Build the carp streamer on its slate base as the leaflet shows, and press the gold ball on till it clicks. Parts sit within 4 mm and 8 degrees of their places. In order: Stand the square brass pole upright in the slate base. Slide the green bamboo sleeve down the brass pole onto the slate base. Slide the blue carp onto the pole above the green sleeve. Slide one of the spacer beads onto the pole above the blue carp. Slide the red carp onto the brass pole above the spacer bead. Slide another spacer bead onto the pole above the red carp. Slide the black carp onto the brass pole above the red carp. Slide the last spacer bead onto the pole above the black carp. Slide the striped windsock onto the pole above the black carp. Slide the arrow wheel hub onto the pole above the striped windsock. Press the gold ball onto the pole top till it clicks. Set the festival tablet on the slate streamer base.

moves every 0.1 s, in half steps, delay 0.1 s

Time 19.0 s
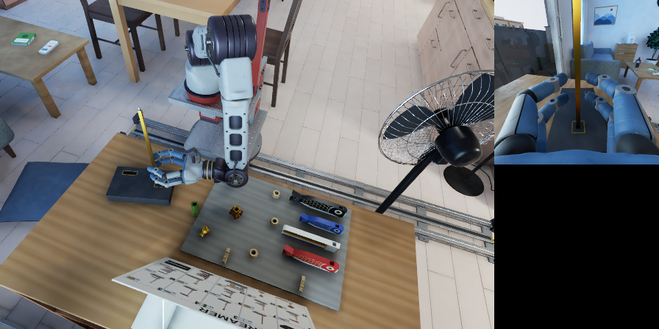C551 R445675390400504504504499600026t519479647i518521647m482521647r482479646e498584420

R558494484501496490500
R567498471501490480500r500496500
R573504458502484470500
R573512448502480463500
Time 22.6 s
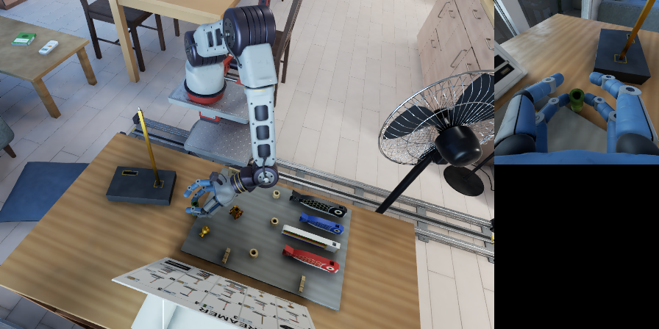C551 R474692369415550482479500598038t519473647i518527647m482517645r482482645e507581425

R497448499
R491424504500502500500
R484412508
R475400514500504500500
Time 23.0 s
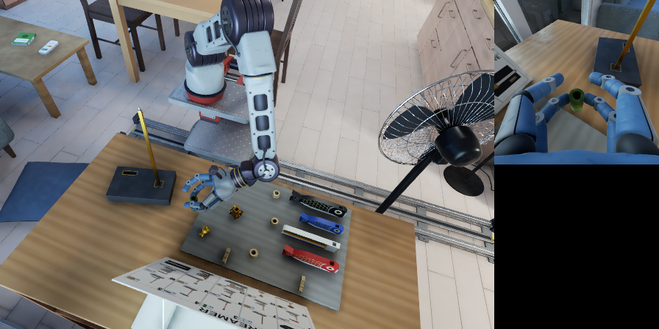C551 R473680369415550482479500598038t519473647i518527647m482517645r482482645e503570432

R468396516500506500500
R466394517500508500500
R467394515500508500500
R465396513500508500500
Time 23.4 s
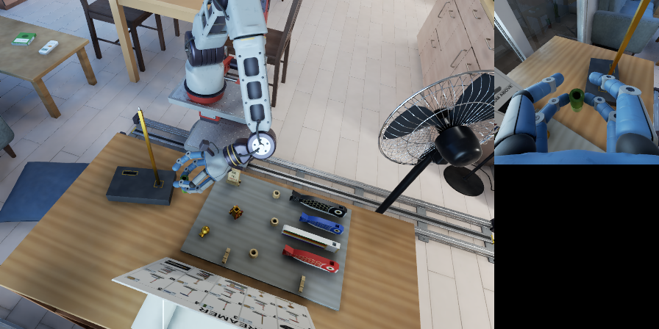C551 R467660373415550485483500598038t519473647i518527647m482517645r482482645e497559442

R465396508501506502500
R464394507501506502500
R463394505498508501500
R464394504498508501500
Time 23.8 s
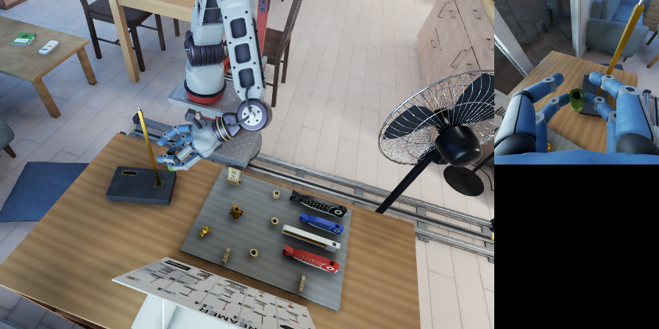C551 R459637375414551489487500599038t519473647i518527647m482517645r482482645e489549454

R464394504501508502500
R459396507501508502500
R455400515501510502500
R450410530498512501500
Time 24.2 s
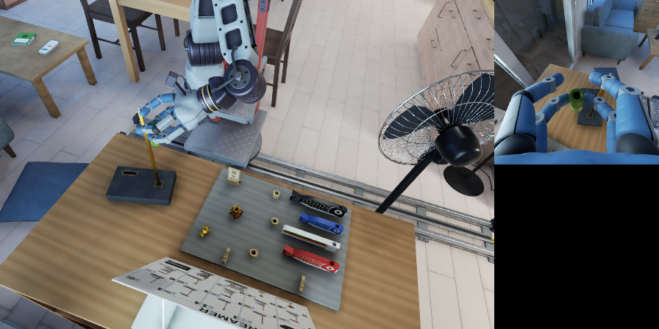C551 R450611377414550495494500600038t519473647i518527647m482517645r482482645e482542465

R446424542498512501500
R449452550501510502500
R459480548501510502500
R476494532
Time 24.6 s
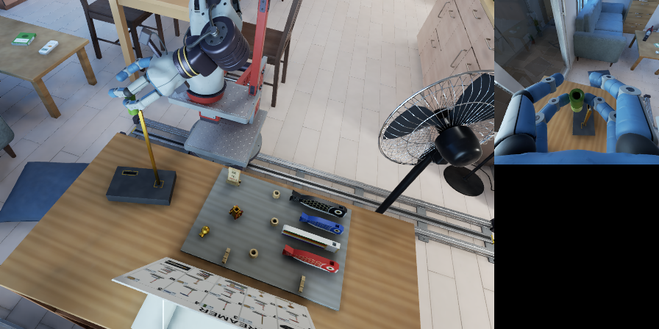C551 R439598386414550502502500600038t519473647i518527647m482517645r482482645e477539475

R491500515
hold
hold
R500500500
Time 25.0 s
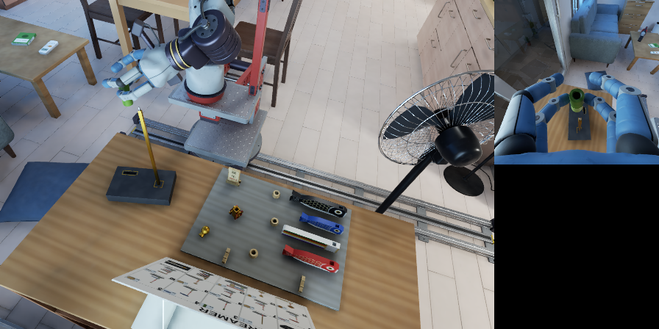C551 R437598390413550504504500600038t519473647i518527647m482517645r482482645e477538476

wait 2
R516506502502502499500
R529514505505502497500
R527522504
R514526503
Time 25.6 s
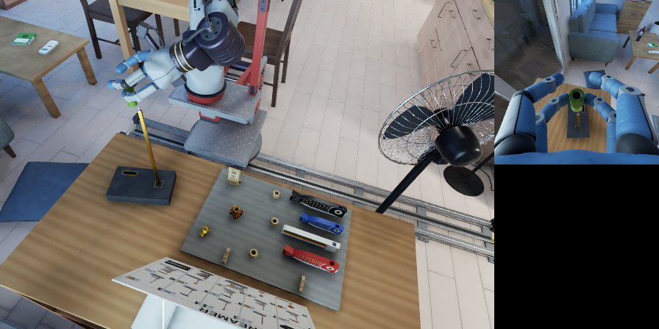C551 R440599390414551505505498600038t519473647i518527647m482517645r482482645e477538475

R506530501502500499500
R503530501
R500536500
R500546500
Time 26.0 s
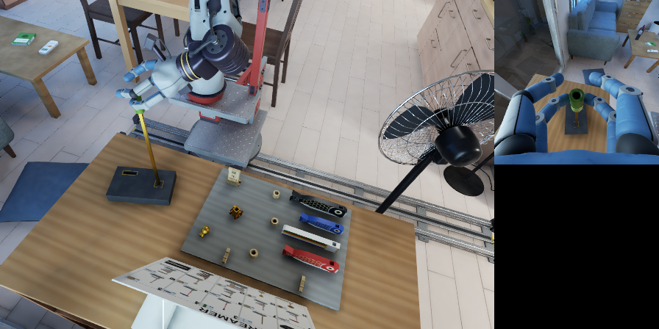C551 R442605391414551506505497600038t519473647i518527647m482517645r482482645e478539473

R500562500
R500574500
R500582500499498498500
R500588500
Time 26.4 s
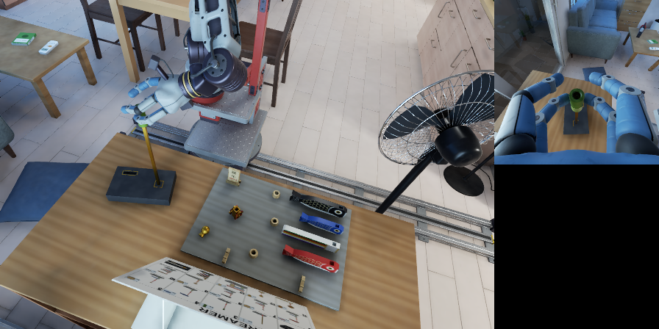C551 R442618391414551506505497600038t519473647i518527647m482517645r482482645e479541468

R498588501
R500590500
R501588502
R500590500
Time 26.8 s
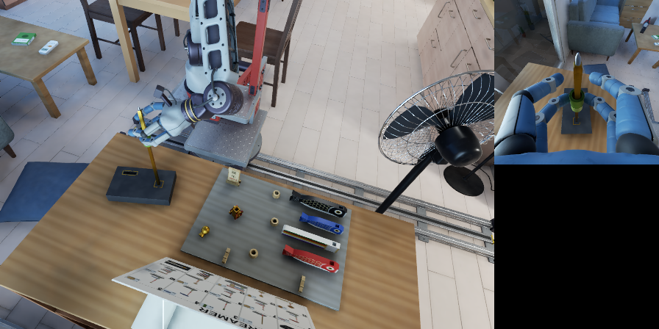C551 R442640390414551505504497600038t519473647i518527647m482517645r482482645e482547456

R500588500
R500590500
R500588500
R501588502
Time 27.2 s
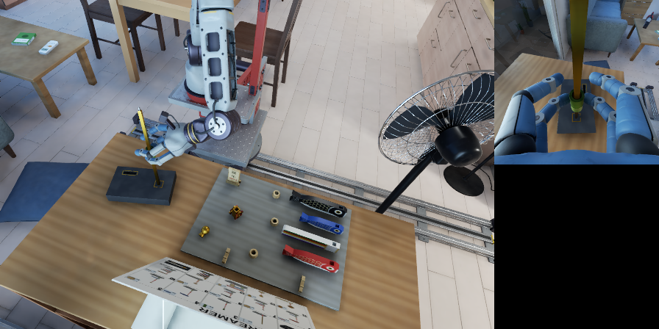C551 R442659390414551505504497600038t519473647i518527647m482517645r482482645e484555444

R501586502
R500582500
R500566500
R500546500
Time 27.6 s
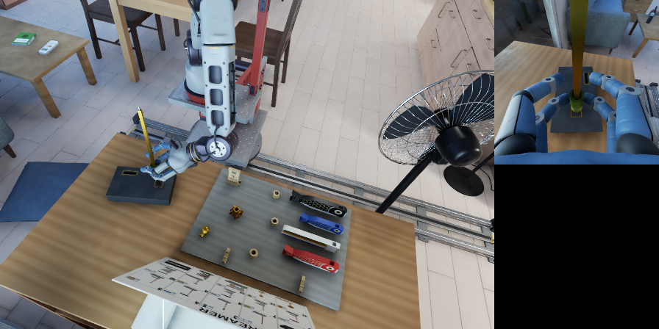C551 R442676391414551505504497600038t519473647i518527647m482517645r482482645e486563435

R500532500
R500522500
R500512500
hold
